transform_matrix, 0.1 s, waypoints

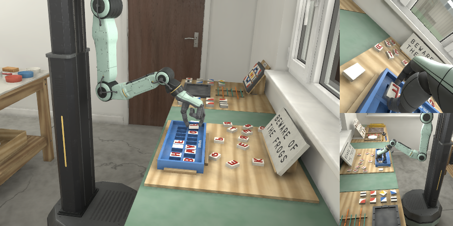R 523 -96 64, 10 -9 -99, 100 2 9, 24, tips 19 26 149, 20 84 150, 9 54 76, -14 51 68. Base. Camera 599 -1522 614, -13 93 -33, 99 15 3
matrix: -0.014 0.995 0.096 0.523 0.996 0.023 -0.090 -0.096 -0.092 0.095 -0.991 0.064; gripper: 0.024; thumb: 0.019 0.026 0.149; index: 0.020 0.084 0.150; middle: 0.009 0.054 0.076; ring: -0.014 0.051 0.068
base: 0.000 0.000 0.000

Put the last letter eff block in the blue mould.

matrix: -0.013 0.995 0.096 0.524 0.996 0.021 -0.091 -0.096 -0.092 0.094 -0.991 0.058; gripper: 0.009; thumb: 0.020 0.036 0.147; index: 0.021 0.075 0.148
base: 0.000 0.000 -0.001
